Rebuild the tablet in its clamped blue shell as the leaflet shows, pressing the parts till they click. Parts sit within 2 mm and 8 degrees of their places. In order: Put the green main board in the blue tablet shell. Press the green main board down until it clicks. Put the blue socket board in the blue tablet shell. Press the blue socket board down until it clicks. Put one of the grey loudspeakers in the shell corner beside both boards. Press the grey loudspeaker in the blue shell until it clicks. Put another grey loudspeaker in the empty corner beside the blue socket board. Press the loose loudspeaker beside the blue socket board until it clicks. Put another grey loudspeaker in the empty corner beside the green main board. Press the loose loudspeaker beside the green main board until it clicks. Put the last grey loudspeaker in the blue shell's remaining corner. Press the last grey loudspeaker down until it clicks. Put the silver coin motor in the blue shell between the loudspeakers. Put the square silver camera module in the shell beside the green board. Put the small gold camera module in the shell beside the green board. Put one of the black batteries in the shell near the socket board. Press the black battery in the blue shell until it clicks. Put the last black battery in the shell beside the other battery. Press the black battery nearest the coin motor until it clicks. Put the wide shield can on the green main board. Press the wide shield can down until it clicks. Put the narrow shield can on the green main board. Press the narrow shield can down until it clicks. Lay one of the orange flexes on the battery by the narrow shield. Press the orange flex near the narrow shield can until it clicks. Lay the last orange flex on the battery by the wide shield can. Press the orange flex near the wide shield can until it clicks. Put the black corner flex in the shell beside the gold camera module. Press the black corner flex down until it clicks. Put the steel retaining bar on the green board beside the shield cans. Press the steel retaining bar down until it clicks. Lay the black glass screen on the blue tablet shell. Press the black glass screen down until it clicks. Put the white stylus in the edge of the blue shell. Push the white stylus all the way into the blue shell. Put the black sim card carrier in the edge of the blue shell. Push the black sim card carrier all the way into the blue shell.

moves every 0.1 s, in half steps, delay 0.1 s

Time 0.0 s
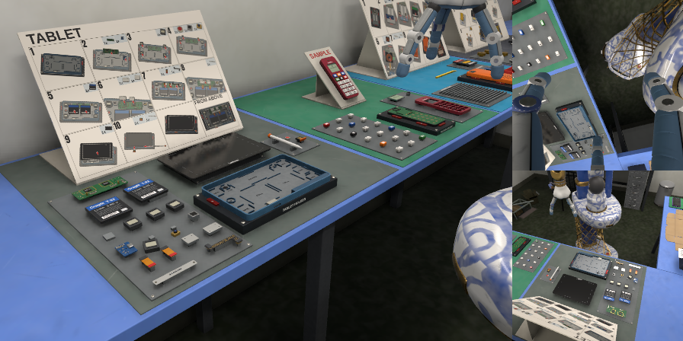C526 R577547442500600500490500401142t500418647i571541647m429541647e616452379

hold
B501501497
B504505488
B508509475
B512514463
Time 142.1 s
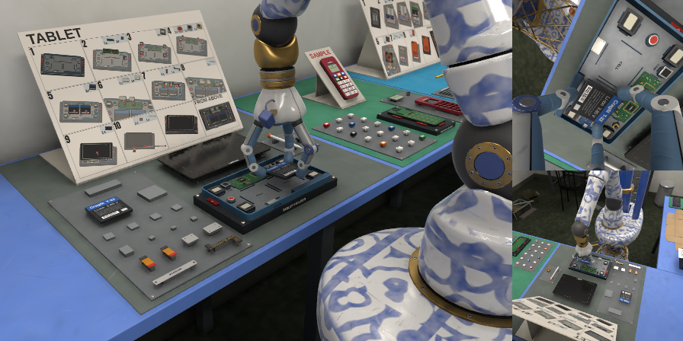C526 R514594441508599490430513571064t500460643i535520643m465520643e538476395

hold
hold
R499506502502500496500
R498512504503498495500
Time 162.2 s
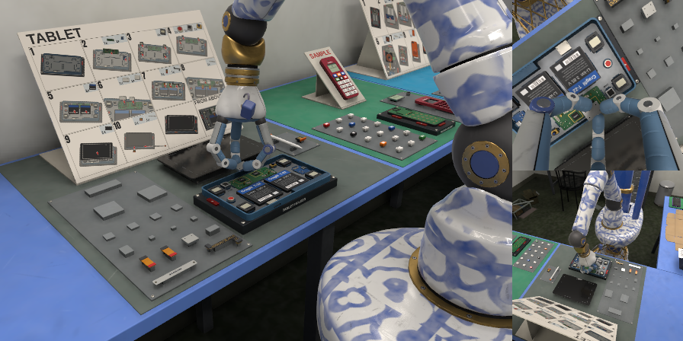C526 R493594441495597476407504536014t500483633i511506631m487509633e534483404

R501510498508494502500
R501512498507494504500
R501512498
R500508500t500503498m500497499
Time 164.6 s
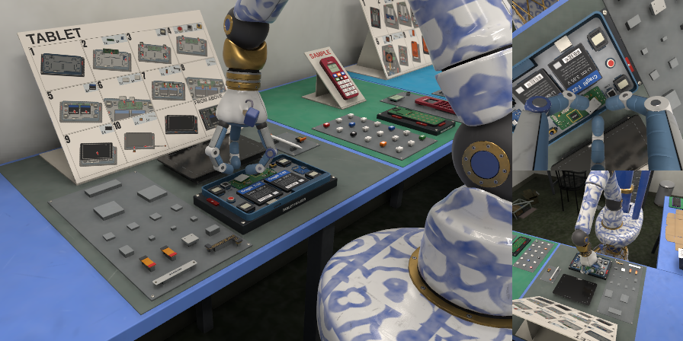C526 R493594441494598482405500532026t500478633i518511633m482511633e535481402

R504482493499500497500t500492500i507504500m492504500
R507484488498500495500t500488502i512507503m488506503
R507488483497500492500t500487507i515509510m485508510
R508492481496498491500t500487511i513507511m488507511
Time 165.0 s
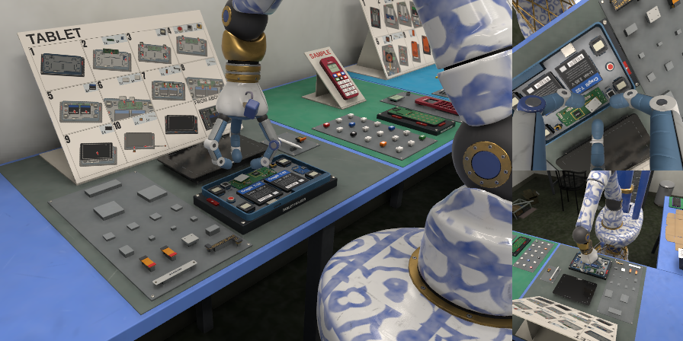C526 R494591438497598481405504532049t500467635i528516636m472516636e536479399

R508494481496498491500m492505508
R508494481497500494500
R506496485498500495500t500498502
R506496489498498495500t500499499
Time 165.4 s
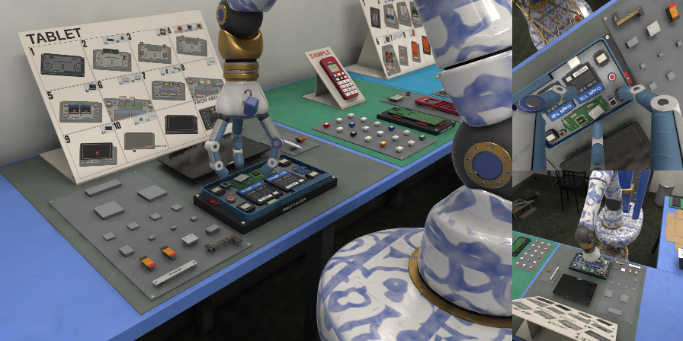C526 R495590435502598479406508532067t500459645i537521644m464521644e536479398

R503498490t500499499
R501498494499500497500
hold
hold
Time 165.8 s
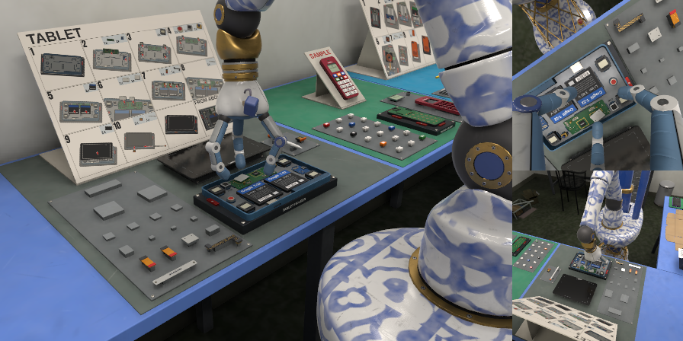C526 R496589433504598479406511531068t500458644i537521644m463521644e535479397

R495500504504500505500
R489498508512500511500
R484498514518502516500
R480498517521502520500
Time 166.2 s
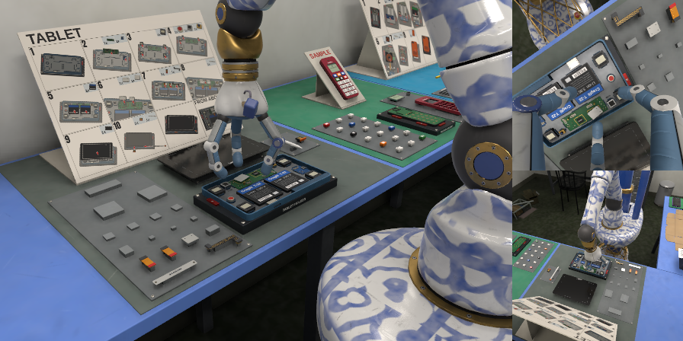C526 R494589435498599486405503532068t500458644i537521644m463521644e537477395

R479500518523502521500
R479500518523502521500
R481502515521502520500
R484504514518502516500
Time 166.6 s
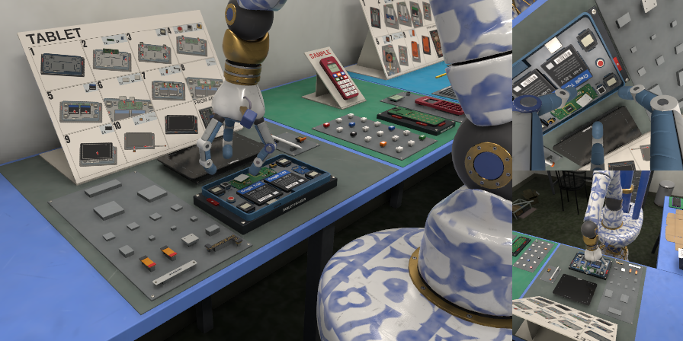C526 R489590439483599501407484532068t500458644i537521644m463521644e540474392

R491510509512502511500
R496514503
R498516499
R498514499
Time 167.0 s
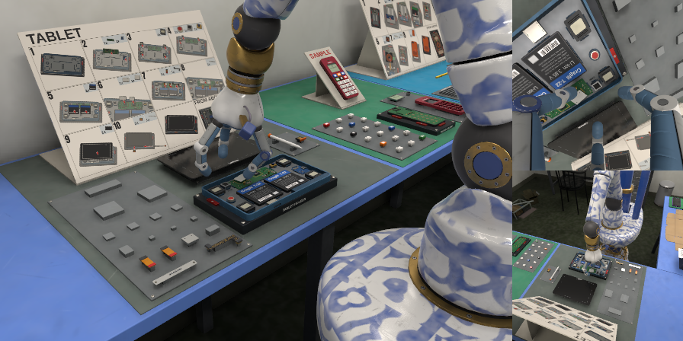C526 R487592441479597507408478532068t500458644i537521644m463521644e540475392

hold
R499502502
R496502503
R493504505
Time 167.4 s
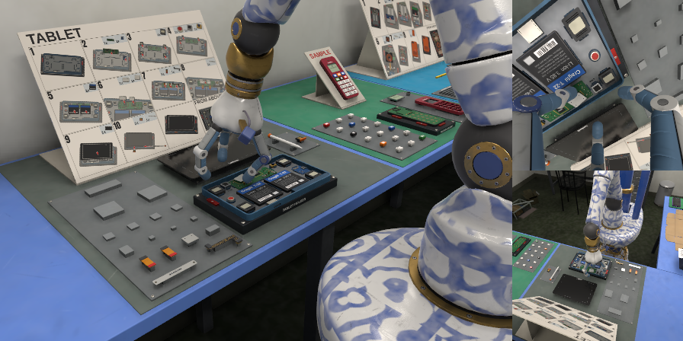C526 R487593441479597507408478532068t500458644i537521644m463521644e539475393

R492504507
R493502505
R495502504
hold
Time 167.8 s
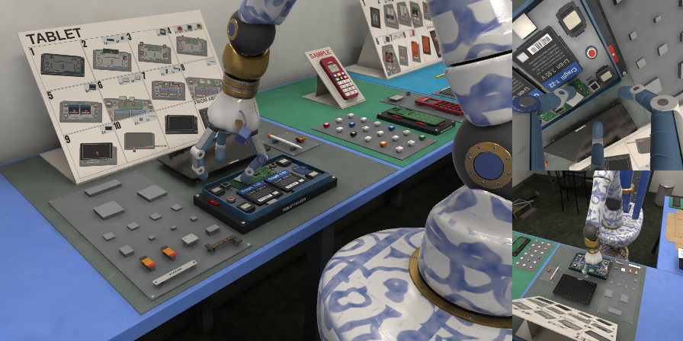C526 R486594442479598507408478532069t500456644i537521644m463521644e538476394

Rt500503500
hold
R499494502
R499484502t500504500
R500478500t500504500
R503480499t500501500
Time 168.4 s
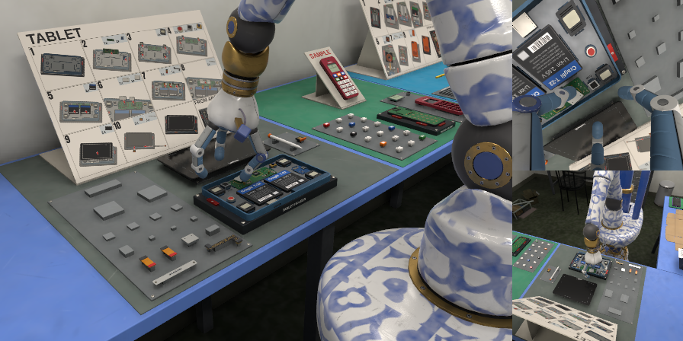C526 R486592442479598507408478532068t500459644i537521644m463521644e539475393

R503488499t500499500
hold
hold
hold
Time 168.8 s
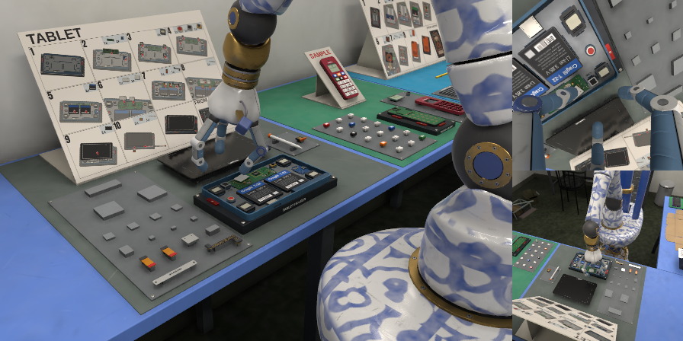C526 R486590442479597507408478532068t500459644i537521644m463521644e540474392

R505500496
R508502493
R507508495
R503516499
R500518500
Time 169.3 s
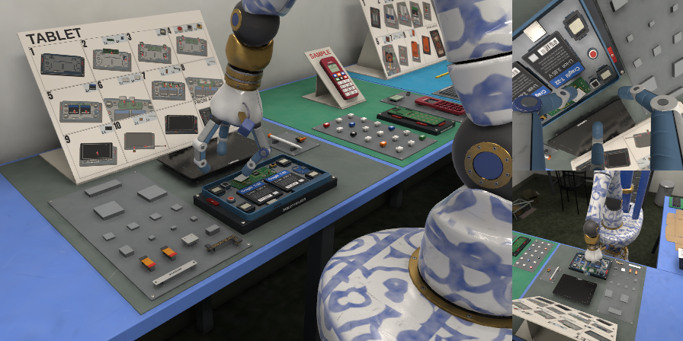C526 R487591441479597507408478532068t500458644i537521644m463521644e540474392

R500514500
hold
R500502500
R496502503
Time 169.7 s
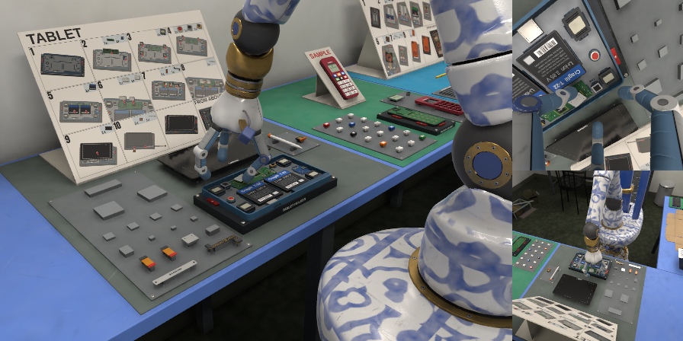C526 R487593441479597507408478532068t500458644i537521644m463521644e540475393

R493504505
R492504507
R493502505
R493502505
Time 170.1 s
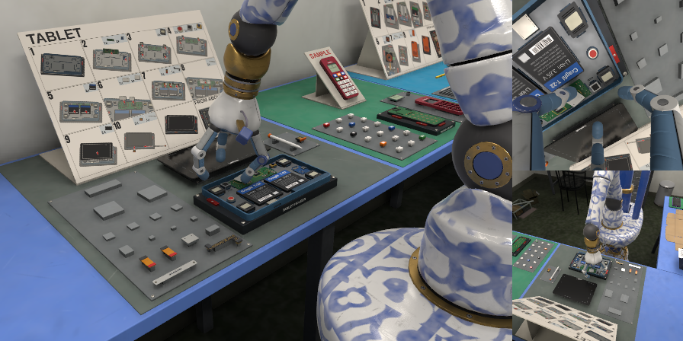C526 R486594441479598507408478532069t500457644i537521644m463521644e538476394

R495504504
hold
R498502504t500504500
R498494504
R499484502t500504500
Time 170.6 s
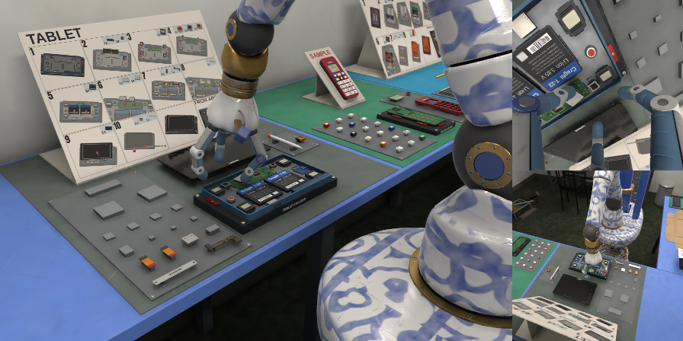C526 R486594442480598506408479532070t500456644i537521644m463521644e538476394

R500478500t500505500
R503480499t500501500
R502488501t500499500
R500494500
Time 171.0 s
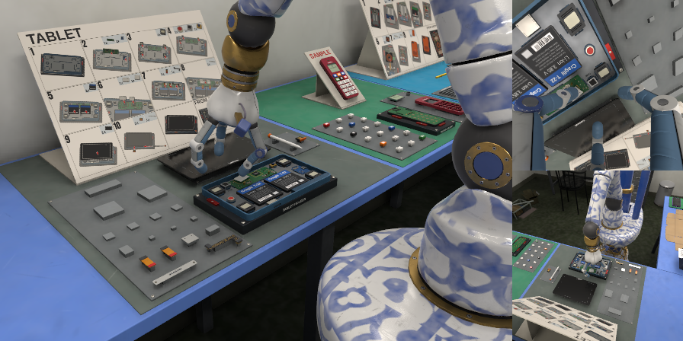C526 R486590442479597507408478532067t500460644i537521644m463521644e540475392

hold
hold
R502502501502492496500t500502497i497499497m503498497
R505502503504480493500t500506493i492496490m508496490
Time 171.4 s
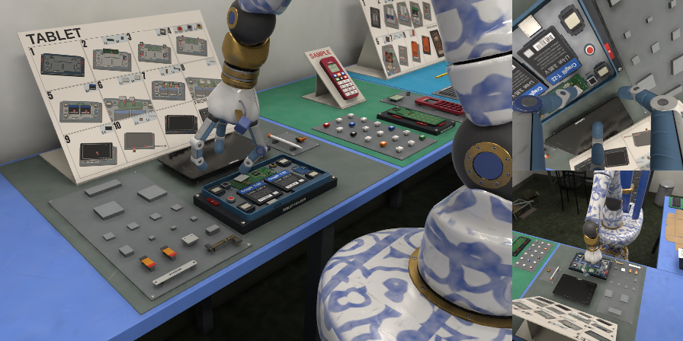C526 R486590442479597507408478531068t500458644i537521644m463521644e540475392

R510504503504464488500t500512489i490494489m510494489
R515504506504450484500t500512491i491495492m510494492
R517506507504440480500i497498496m503498496
R517506507502436479500i498499499m502499499
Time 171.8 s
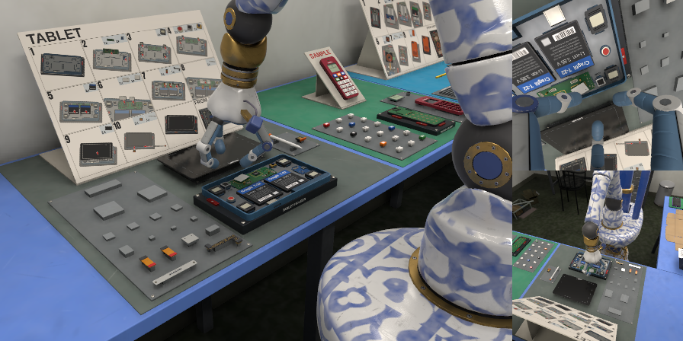C526 R488590443486599505401486503043t500471634i526515634m474515633e539476395

R515506506501444480500t500502499i497498499m503498499
R513504505499454484500t500497504i496498499m504498499
R507504504499468488500t500494504i495497499m505497499
R505502503499482493500t500498499i499499500m501500500
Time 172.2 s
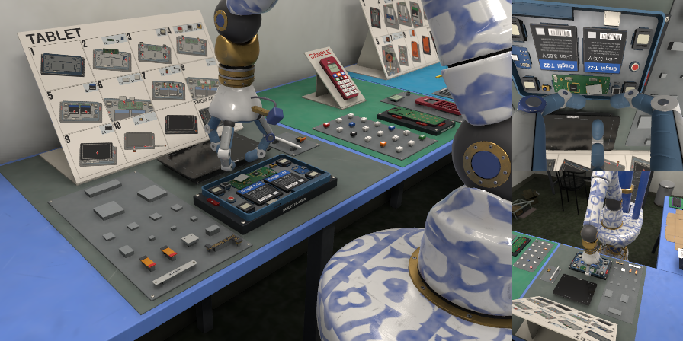C526 R492592444498600501406499465038t500472635i523513632m477513632e537478398

R504500502499492497500t500504497
hold
R500500500
hold
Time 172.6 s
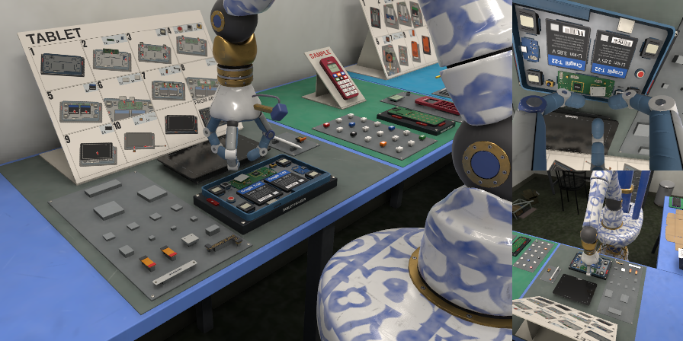C526 R492592444500600501408500460036t500473633i522512632m478513632e537478398

R500502500
R500512500
R501524498
R501528498
